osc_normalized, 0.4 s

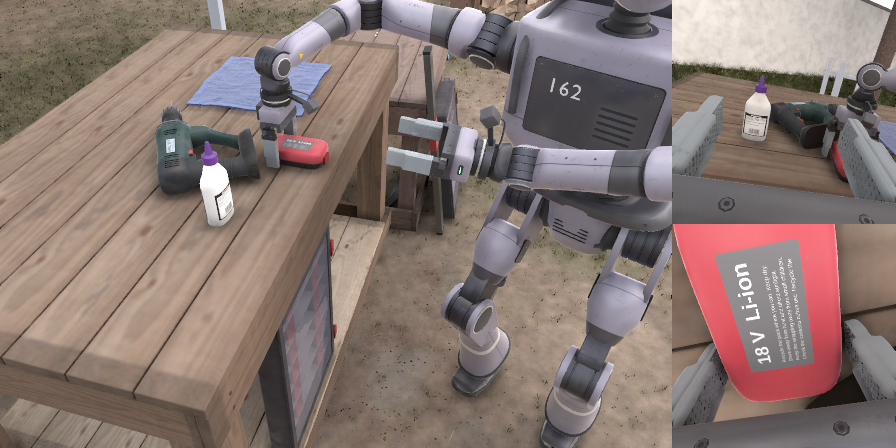R 381 -565 17, 0 0 -100, 91 41 0, 94. L 432 -198 206, 43 -90 10, -90 -43 0, 94. Camera 1105 280 697, -56 -53 -63, -67 74 -2

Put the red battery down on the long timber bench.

[0.000, -0.001, 0.377, 0.000, 0.000, 0.000, -1.00, 0.000, 0.000, 0.000, 0.000, 0.000, 0.000, -1.00]
